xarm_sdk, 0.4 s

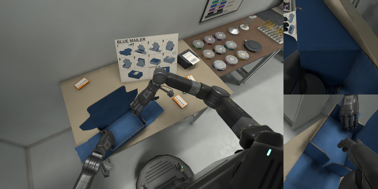R 472 -32 105, -2 -9 -100, -20 98 -8, 96, tips 15 -36 106, 21 129 107, 4 130 108, -12 131 105, -31 125 83. L 442 257 18, 67 13 -73, -20 98 0, 0, tips 9 -42 122, 18 -55 125, 4 -53 126, -13 -51 122, -27 -51 109. Base. Camera 156 176 885, 45 -24 -86, -45 -89 1
right.set_servo_cartesian([471.7, -32.3, 105.1, -175.5, -2.3, -168.5])
right.set_gripper_position(850)
right.move_thumb(15.4, -36.0, 106.5)
right.move_index(21.2, 129.3, 107.3)
right.move_middle(4.1, 130.0, 108.3)
right.move_ring(-12.4, 130.5, 104.6)
right.move_little(-30.7, 125.2, 83.1)
left.set_servo_cartesian([442.3, 256.7, 18.2, -179.7, 42.7, -168.3])
left.set_gripper_position(0)
left.move_thumb(8.7, -42.0, 122.0)
left.move_index(18.2, -55.2, 125.2)
left.move_middle(3.6, -53.2, 125.6)
left.move_ring(-13.0, -51.1, 122.3)
left.move_little(-27.4, -50.9, 109.0)
base.move(0.0, 0.0, 0.0)

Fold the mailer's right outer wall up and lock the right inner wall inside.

right.set_servo_cartesian([506.4, -127.9, 102.0, -172.8, -0.4, -169.0])
right.move_thumb(14.7, -36.3, 106.5)
right.move_index(21.1, 129.4, 107.0)
right.move_middle(4.0, 130.2, 108.2)
right.move_ring(-12.3, 130.6, 104.5)
right.move_little(-30.6, 125.4, 83.0)
left.set_servo_cartesian([439.5, 258.9, 4.7, -179.7, 43.0, -168.1])
left.move_thumb(19.0, -71.3, 107.3)
left.move_index(19.3, -37.5, 118.1)
left.move_middle(4.7, -42.7, 120.4)
left.move_ring(-11.7, -45.0, 119.7)
left.move_little(-27.1, -48.4, 108.6)
